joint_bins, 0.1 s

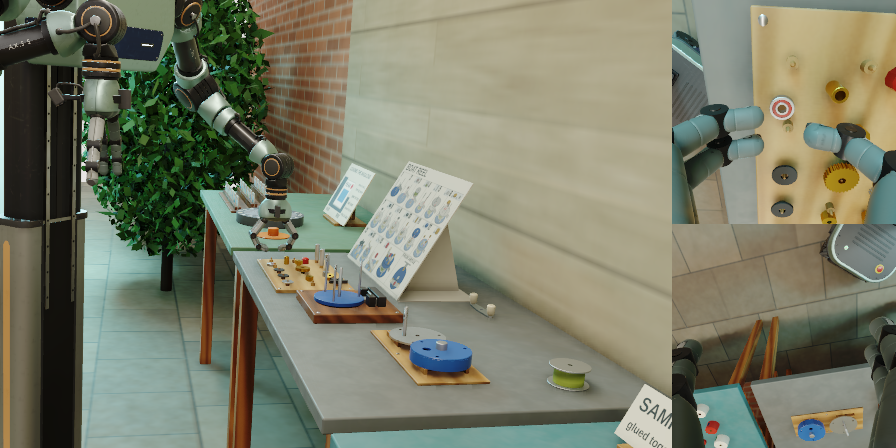R joints 0 54 125 59 -109 -91, 383 -369 349, 3 0 -100, -50 87 -1, 126, tips 0 -75 146, 12 74 147, -12 74 147. L joints -31 45 88 46 -58 -142, 233 493 50, 0 0 -100, 78 63 0, 27, tips 0 22 128, 12 -22 130, -12 -22 130. Torso joints 930. Base. Camera 1266 -1385 519, -41 90 -18, 90 42 7

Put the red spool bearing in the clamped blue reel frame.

128 128 128 128 128 128 255 128 128 128 128 128 128 128 128 128 128 128 128 128 128 128 43 128 126 128 128 130 128 128 130 128 128 128 128 128
